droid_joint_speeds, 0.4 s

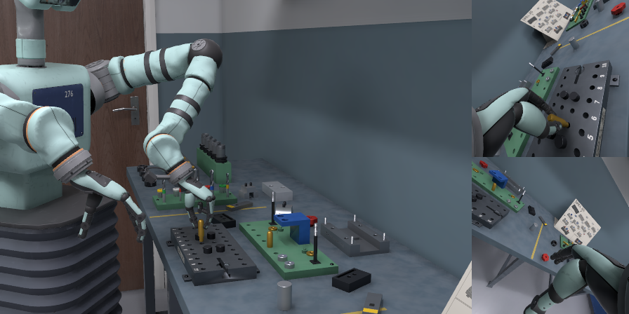R joints 94 102 -104 128 79 -42 55, 423 -330 186, 0 0 -100, 97 26 0, 81, tips 13 -10 103, 18 89 104, 3 90 105. L joints 107 33 -120 121 67 -78 157, 411 64 77, 0 0 -100, -100 -10 0, 2, tips 13 -29 104, 14 -51 105, 6 -38 53. Torso joints 312. Base. Camera 928 -1108 500, -34 92 -20, 94 34 -1

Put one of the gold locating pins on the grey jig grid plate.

[0.00, 0.00, 0.00, 0.00, 0.00, 0.00, 0.00, 0.00, 0.000, 0.000, 0.000, 0.000, 0.000, 0.000, 0.000, 0.000, 0.000, -0.04, -0.02, -0.01, -0.03, -0.03, -0.01, 0.02, 1.00, 0.000, 0.000, 0.000, 0.000, 0.000, 0.000, 0.000, 0.000, 0.000, 0.000, 0.000, 0.000, 0.000]
